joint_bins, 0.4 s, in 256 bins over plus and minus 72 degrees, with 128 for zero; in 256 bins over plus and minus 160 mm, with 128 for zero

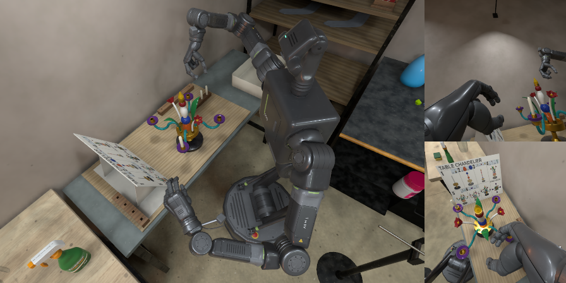R joints 133 82 -102 115 116 -94 52, 310 -310 1227, -41 39 -83, 89 -3 -45, 31, tips 15 24 125, 23 69 126, 7 70 126, -10 40 66, -22 39 59. L joints 19 44 -13 97 140 -52 -57, 453 168 1116, 10 -92 -38, -46 29 -84, 26, tips 15 -26 124, 24 -67 125, 7 -68 125, -10 -40 66, -21 -39 60. Torso joints 375. Base. Camera 348 559 1876, -5 -59 -80, -99 14 -4

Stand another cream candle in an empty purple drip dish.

120 162 126 137 110 139 124 81 128 128 128 128 128 128 128 128 128 128 128 128 128 128 128 128 128 128 128 128 128 128 69 128 128 128 128 128 128 128 128 128 128 128 128 128 128 128 128 128 128 128
